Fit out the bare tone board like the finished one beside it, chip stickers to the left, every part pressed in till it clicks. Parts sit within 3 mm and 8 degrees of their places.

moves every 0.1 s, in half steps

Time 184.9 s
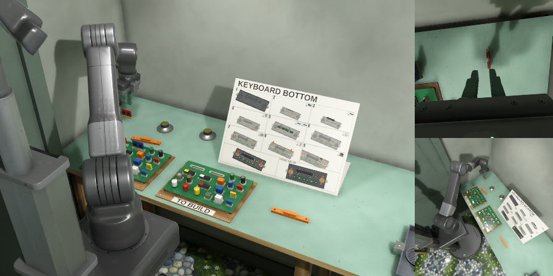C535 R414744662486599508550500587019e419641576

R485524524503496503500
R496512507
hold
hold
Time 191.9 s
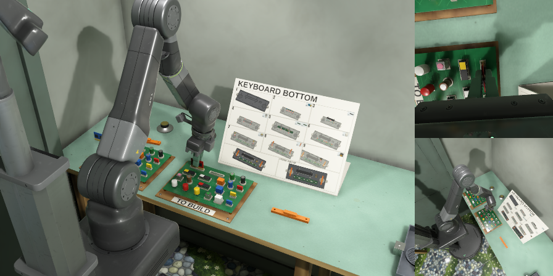C535 R485753574485599508549500587005e465610545

hold
R498508499
R498514499
R498520499
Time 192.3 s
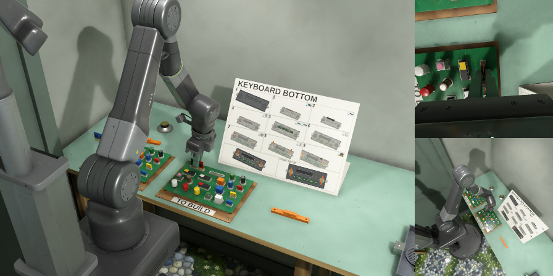C535 R485753574485599508549500587005e465610545

R498526499
hold
hold
R498512499
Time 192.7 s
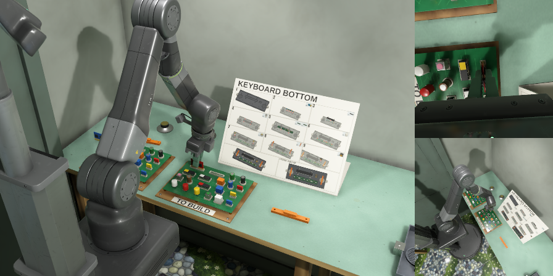C535 R485753574485599509549500587005e465610545

R498500499500500500510
R498498499500500500509
hold
hold
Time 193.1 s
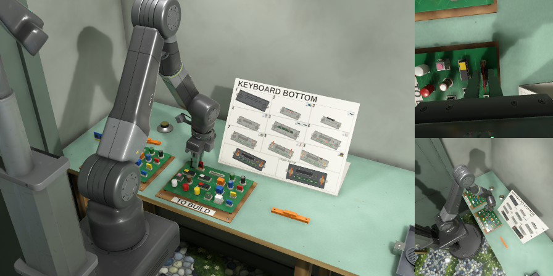C535 R485753574485599508549500587014e464610545

hold
hold
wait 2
R498478499
R493456502500500500505
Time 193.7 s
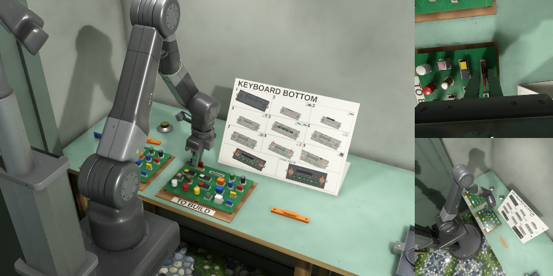C535 R485750574485599508549500587014e464608544

R464444517
R432448536498498499500
R406466551498498496500
R393484556497500495500
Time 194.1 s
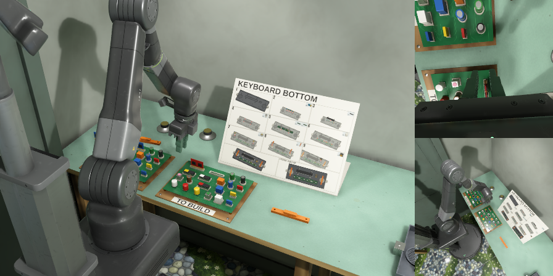C535 R469741583487599507548500588019e452602540

R389494558497500495500
R389498558498500496500
R389500558498500496500
R389500558498500496500
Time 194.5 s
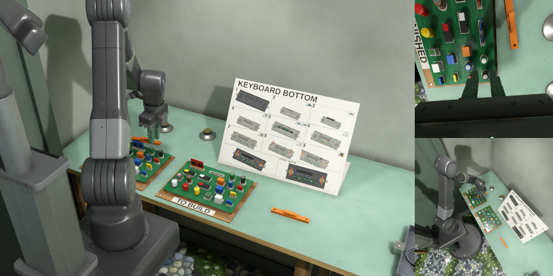C535 R444741596492600505548500588019e435604544

R391500556497500495500
R392500557497500495500
R392500557498500496500
R392498557498500496500
